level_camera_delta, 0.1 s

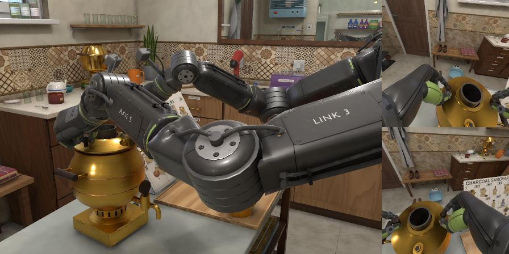R -172 246 851, -48 84 -27, -50 -1 86, 4, tips 15 34 123, 16 61 125, 7 45 63, -10 43 56, -22 42 51. L -245 248 741, 1 76 64, 100 2 -5, 4, tips 15 -34 124, 15 -61 125, 7 -45 63, -10 -43 56, -22 -42 51. Base. Camera 1279, 0 28 96, 100 0 0

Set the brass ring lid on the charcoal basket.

R499508500500500500496t502511497i502488496m500500500r500499500l500500500 L500508500500500500496t502488496i502513496r500501500l500500500 B500500500
